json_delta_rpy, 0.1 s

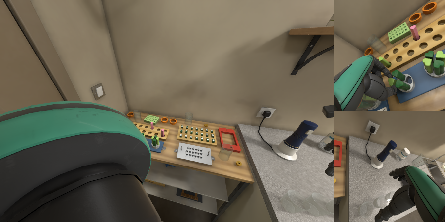R 562 -93 300, 0 0 -100, 100 0 0, 96, tips 15 -12 123, 21 106 124, 4 106 125, -13 107 122, -28 104 102. L 175 651 83, 2 -4 -100, -78 -63 1, 10, tips 15 -27 125, 16 -61 126, 6 -44 67, -10 -41 60, -21 -41 54. Base. Head 51 34. Camera 59 68 611, 52 64 -57, 78 -63 -1

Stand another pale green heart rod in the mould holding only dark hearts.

{"left": {"position": {"x": 0.0, "y": -0.1, "z": 0.3}, "grip": 0.13, "index": {"index_x": 0.0, "index_y": -1.1, "index_z": 0.1}}}
